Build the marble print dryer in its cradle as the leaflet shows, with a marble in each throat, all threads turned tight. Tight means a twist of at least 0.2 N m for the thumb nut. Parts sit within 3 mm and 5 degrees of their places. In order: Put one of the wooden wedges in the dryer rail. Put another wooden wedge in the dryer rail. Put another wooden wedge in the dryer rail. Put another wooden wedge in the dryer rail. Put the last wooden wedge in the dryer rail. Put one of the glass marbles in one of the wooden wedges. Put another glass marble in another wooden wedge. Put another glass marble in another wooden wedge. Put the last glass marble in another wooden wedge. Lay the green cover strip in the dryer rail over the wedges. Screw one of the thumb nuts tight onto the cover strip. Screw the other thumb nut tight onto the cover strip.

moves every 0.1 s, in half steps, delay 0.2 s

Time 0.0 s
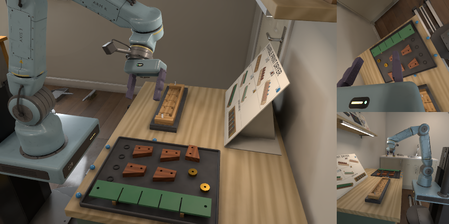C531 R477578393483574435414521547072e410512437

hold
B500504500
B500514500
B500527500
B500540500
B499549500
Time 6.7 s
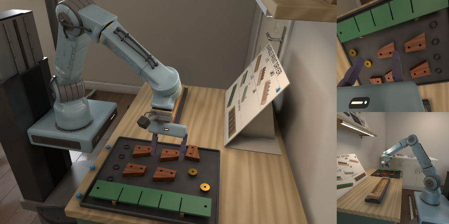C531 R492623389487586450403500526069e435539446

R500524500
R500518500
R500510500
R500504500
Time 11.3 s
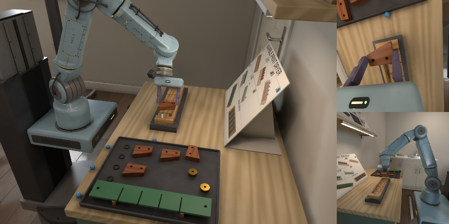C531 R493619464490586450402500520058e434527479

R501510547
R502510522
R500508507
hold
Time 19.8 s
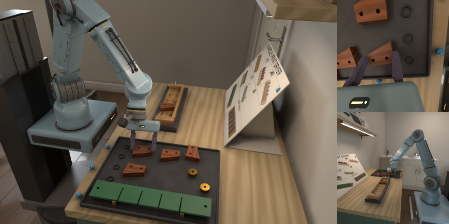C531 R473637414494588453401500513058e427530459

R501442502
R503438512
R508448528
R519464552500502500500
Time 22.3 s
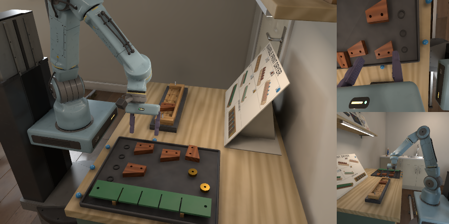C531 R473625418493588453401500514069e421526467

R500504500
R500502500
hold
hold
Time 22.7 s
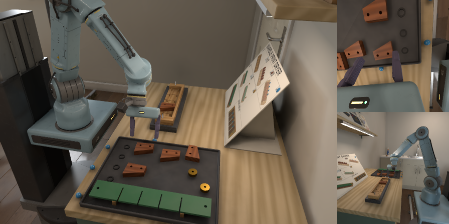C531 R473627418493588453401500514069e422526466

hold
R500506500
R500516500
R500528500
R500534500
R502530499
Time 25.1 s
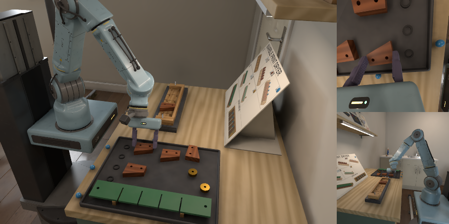C531 R474638418494588453401500513058e428530461

R501446502
R502440511
R507446522500502500500
R516464544
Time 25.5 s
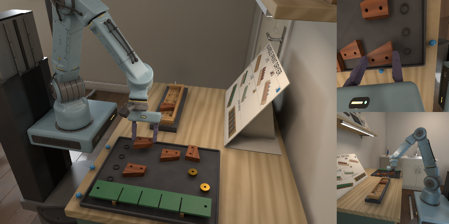C531 R474628418494588453401500513058e422526467

R526480567500502500500
R531492589500504500500
R535498603
R537502607500504500500e525504513
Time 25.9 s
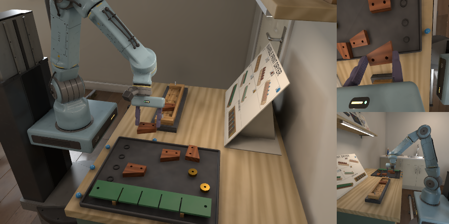C531 R479621430493588453401500515058e422524473

R538504604
R535508596503504501500
R530510588
R522514564500502500500
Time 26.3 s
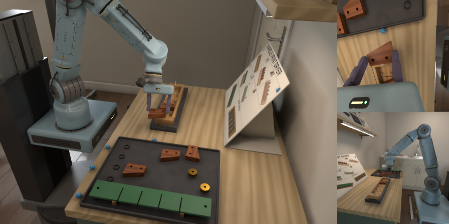C531 R487621453492588453402500517058e428526476

R514516541
R506516517
R503512505
R500508500
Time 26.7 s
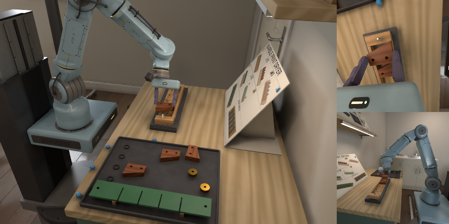C531 R491624465491588454402500519058e434528477

R499506498
hold
hold
hold
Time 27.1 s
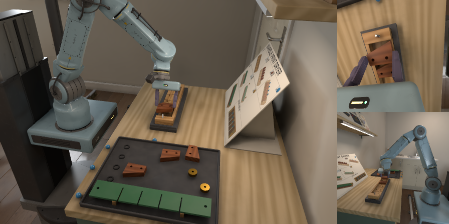C531 R491626465491588454402500519058e435528477

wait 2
R500504500
R502508499
R502510499
R500512500
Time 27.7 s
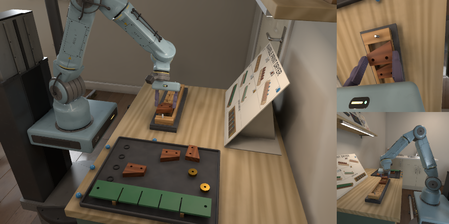C531 R491627465491588454402500519058e435528477

R500514500
R502512499
R500510500
R500508500
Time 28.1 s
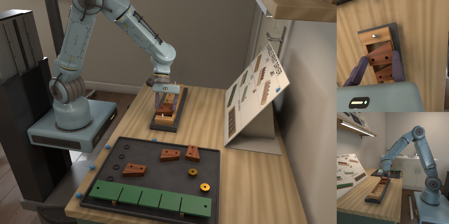C531 R492630465491588454402500519058e437529476

R500506500
hold
hold
R498500501501500502511
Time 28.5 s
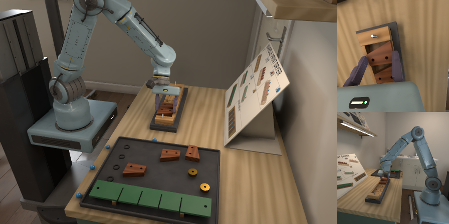C531 R492631465492588454402500519058e438530476

hold
R498500501
R497500502
R497500502500500500500
hold
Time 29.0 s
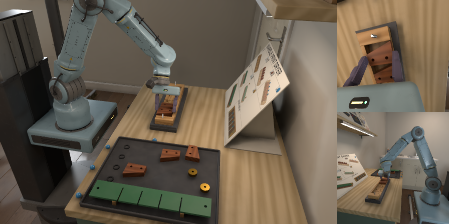C531 R491631465491588454402500519058e438529476

hold
hold
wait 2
R500490500
R499478498
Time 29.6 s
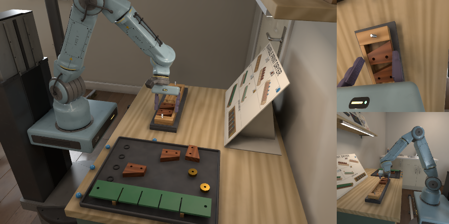C531 R491631465491588454402500519069e437529476

R498464497
R497458492
R493464474
R486478452498502501500
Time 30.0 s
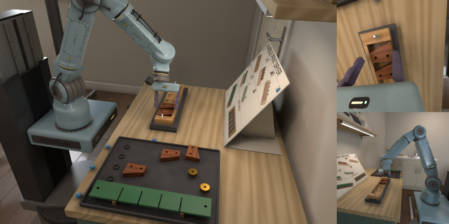C531 R491625465491588454402500519069e432527478

R478492424
R472498407500502500500
R467500393500504500500
R467500388
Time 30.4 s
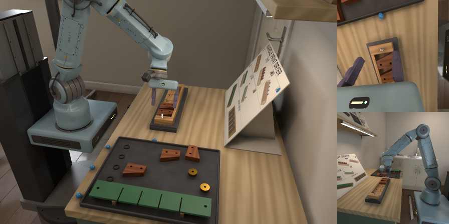C531 R487621452490588454402500520069e427525476

R466500387497502499500e481502467
R465500389497502499500
R466500387
R468502390498502501500
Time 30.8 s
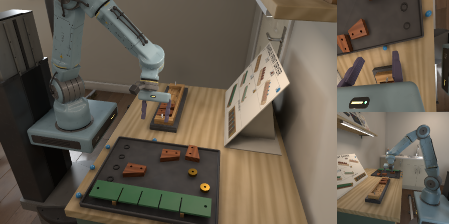C531 R479621428490588453402500522069e423526469

R468506394497504499500
R469512399
R475518419
R482526442498502501500
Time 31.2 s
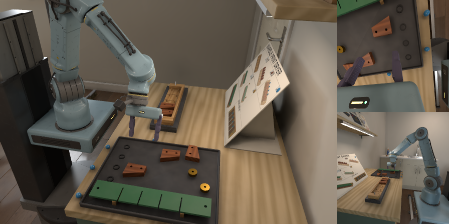C531 R472622404488587453403500524069e422528460

R492530469
R497532488
R499528498
R500524500
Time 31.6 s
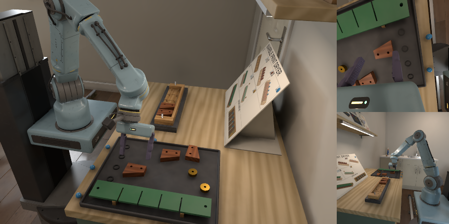C531 R468628393487587453403500525069e424531454

R500514500
R500508500
R500504500
hold
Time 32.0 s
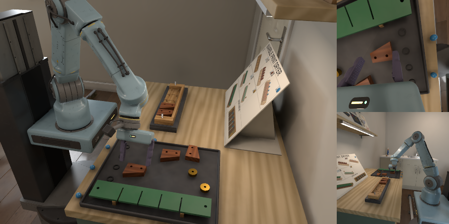C531 R468632393488587452403500525069e426532453

hold
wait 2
R500506500
R500512500
R500514500
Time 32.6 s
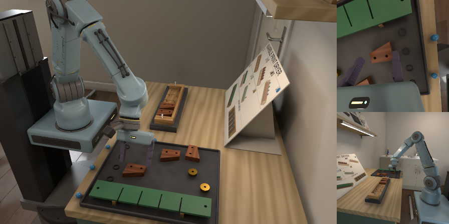C531 R468633393488587452403500525069e426532452

R501512502e498506489
R503514501e500506488
R502514499
R504512500
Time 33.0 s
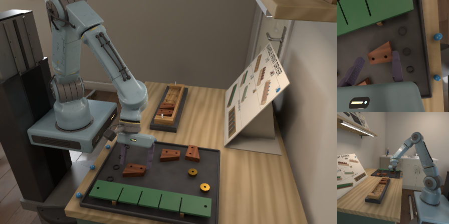C531 R468636393488587452403500525069e427534450

R506508498
hold
hold
R500500500501500497481
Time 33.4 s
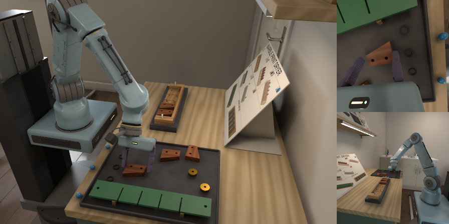C531 R469638393487587452403500525069e428535449

hold
R500500500500500500500
hold
hold
